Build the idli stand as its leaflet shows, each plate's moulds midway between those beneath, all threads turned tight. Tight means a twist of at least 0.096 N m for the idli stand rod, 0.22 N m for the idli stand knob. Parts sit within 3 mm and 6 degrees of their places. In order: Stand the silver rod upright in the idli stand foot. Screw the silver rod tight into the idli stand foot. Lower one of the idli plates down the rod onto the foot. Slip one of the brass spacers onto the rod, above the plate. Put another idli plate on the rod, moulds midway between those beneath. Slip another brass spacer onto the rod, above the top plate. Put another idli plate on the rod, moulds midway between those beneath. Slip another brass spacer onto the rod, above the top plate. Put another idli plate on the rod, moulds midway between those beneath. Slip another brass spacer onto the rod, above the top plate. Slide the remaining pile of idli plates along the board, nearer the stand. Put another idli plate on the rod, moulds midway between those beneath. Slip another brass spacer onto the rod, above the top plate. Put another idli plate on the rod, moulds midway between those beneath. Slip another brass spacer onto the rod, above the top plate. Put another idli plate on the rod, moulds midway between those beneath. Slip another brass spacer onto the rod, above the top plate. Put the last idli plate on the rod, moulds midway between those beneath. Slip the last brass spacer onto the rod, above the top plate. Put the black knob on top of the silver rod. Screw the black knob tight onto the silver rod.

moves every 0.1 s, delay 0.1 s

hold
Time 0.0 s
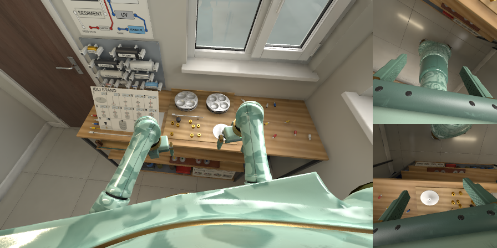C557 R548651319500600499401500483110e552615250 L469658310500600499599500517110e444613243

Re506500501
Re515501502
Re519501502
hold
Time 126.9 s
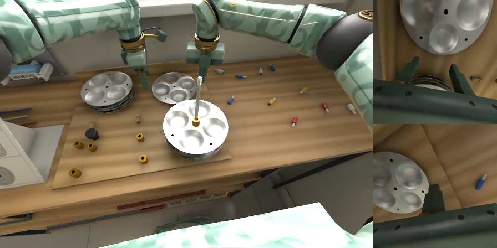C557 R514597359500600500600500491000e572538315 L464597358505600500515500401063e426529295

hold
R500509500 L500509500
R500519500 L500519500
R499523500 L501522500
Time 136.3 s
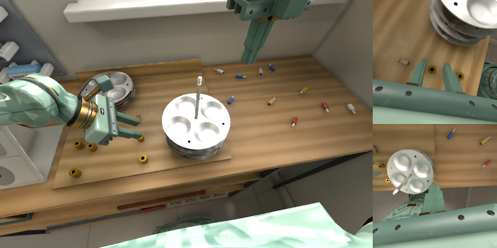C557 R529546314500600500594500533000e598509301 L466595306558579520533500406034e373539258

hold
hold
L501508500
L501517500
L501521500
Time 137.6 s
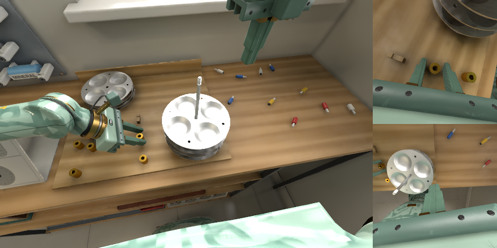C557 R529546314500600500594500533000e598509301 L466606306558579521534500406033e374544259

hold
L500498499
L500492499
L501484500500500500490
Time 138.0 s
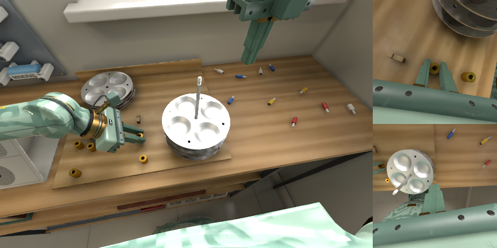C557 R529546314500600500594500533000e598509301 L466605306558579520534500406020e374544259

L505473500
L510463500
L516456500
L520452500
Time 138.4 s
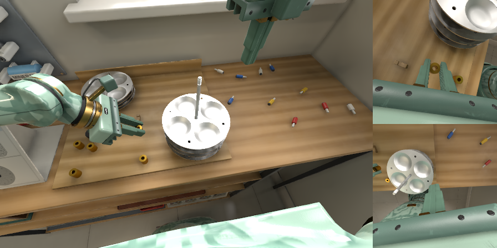C557 R529546314500600500594500533000e598509301 L469592306558579521534500406020e374538260

L524451500
L525453500
L527454501e518467516
L528454501
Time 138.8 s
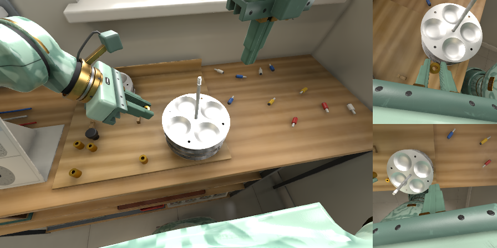C557 R529546314500600500594500533000e598509301 L479571306558579520534500406020e379526267

L529455501
L530455500
L531460500
L532467500
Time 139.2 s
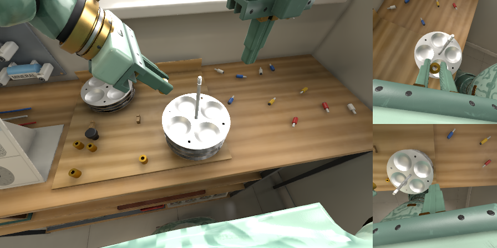C557 R529545314500600500594500533000e598509301 L492551307558579520533500406020e390512273

L531478501
L529487501
L521494500
L513498500
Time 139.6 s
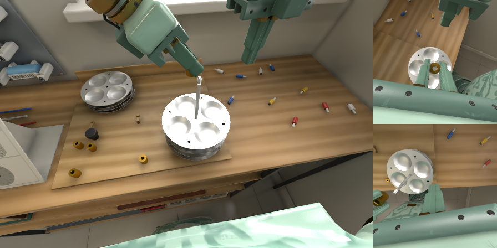C557 R529546314500600500594500533000e598509301 L505543307558579520533499406020e402503278

L507500500501500500500
L503500500
hold
hold
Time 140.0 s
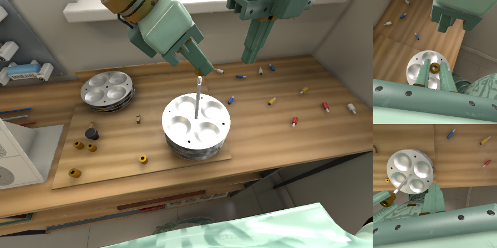C557 R529546314500600500594500533000e598509301 L508543307558579521533500406020e406502280

hold
L500502499
L500503499
L500505499
L500506499
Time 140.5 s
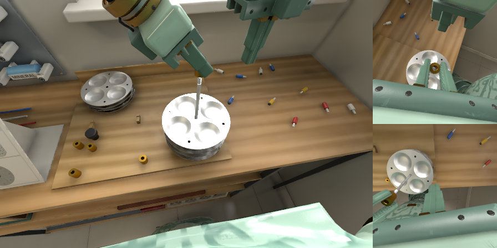C557 R529546314500600500594500533000e598509301 L508544307558579521533500406020e406502280

L500508499
L500509499e498501500
L500510499
L500509499
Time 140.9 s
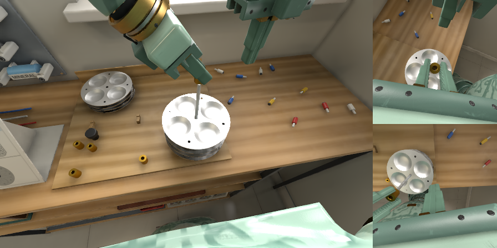C557 R529546314500600500594500533000e598509301 L508548307558579521533500406020e405504280

L500506499
hold
hold
L500502501
L501501502
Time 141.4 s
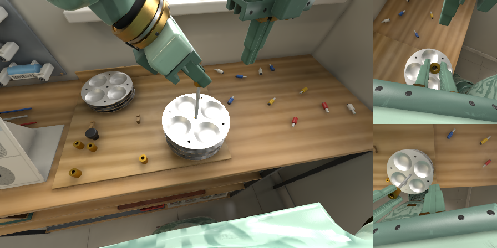C557 R529546314500600500594500533000e598509301 L508549307558578521533500406020e405504281

L500501500
L498499497
L498499498
L499499500
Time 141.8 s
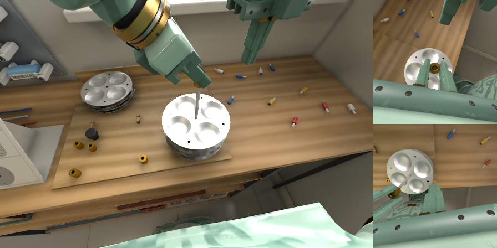C557 R529546314500600500594500533000e598509301 L508550307558579521533500406020e405504281

L501499500
L502499498
L501501498
L500502500
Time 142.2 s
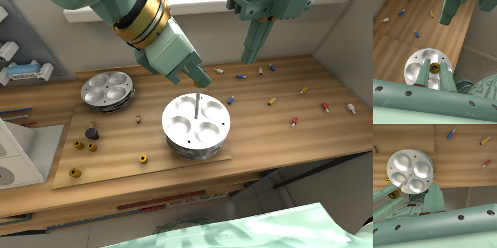C557 R529546314500600500594500533000e598509301 L508549307558579521533500406020e406504281

L499501500
hold
hold
hold
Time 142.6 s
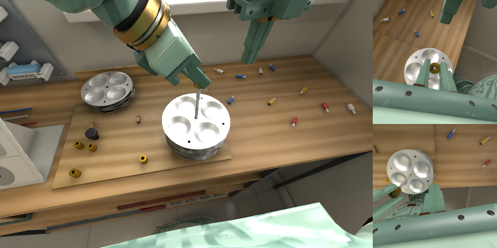C557 R529546314500600500594500533000e598509301 L508550307558579521533500406020e405505281

L500507499
L500516499
L500526500
L500535500
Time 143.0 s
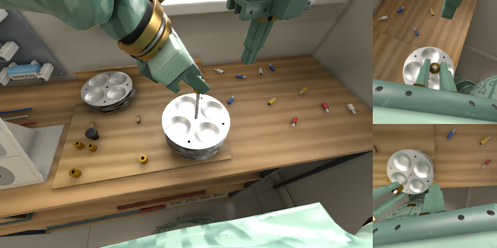C557 R529546314500600500594500533000e598509301 L508555307558579521533500406020e405506282

L500538499
L500538499
L500534499
L499526500
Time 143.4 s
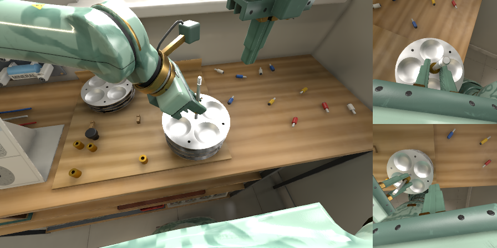C557 R529546314500600500594500533000e598509301 L508572307558579520533500406020e406516286

L499516500
L500508499500500500514
hold
hold
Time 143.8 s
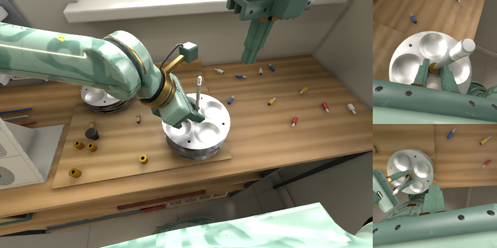C557 R529546314500600500594500533000e598509301 L508579307558579521533500406034e406521287

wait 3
L498498499
L495495498500500500506
L489493495
L482492493499499500509
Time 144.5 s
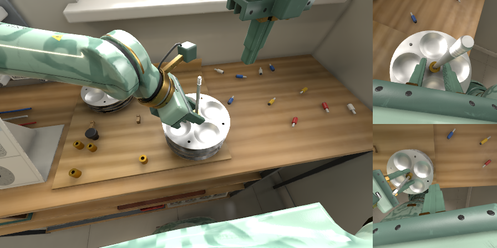C557 R529546314500600500594500533000e598509301 L507578307558579521533500406040e405520286

L474491492498497502500e479488484
L467493492497495504511e476485480
L463496493496493506500
L462499495494491507509
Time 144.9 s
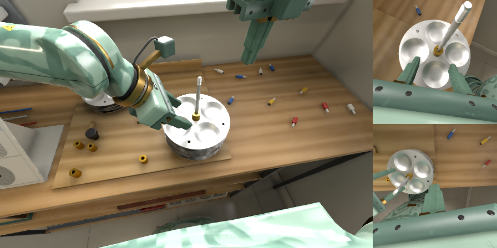C557 R529546315500600500594500533000e598509301 L496575304555581521537499407060e396517280

L461502500493489508500
L460504505492488509508
L459506510492489509500
L457508515493489509507
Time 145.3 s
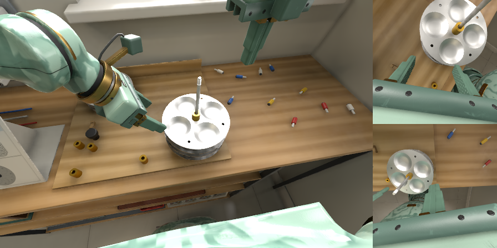C557 R529546315500600500594500533000e598509301 L479575304543588521552495415077e388513272

L456510520493489509500
L455511522493489509506
L455511523493489509500
L455511523493489508507
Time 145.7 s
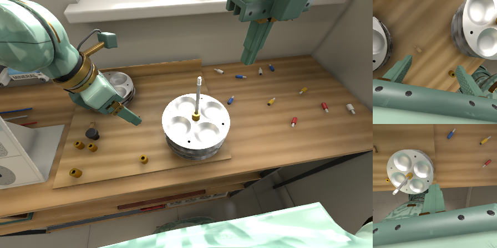C557 R529546315500600500594500533000e598509301 L460580312528595516565494425090e383513267

L455511523493489508500
L455511523493489509506
L456511522494489509500
L457511522494489509505e506499508
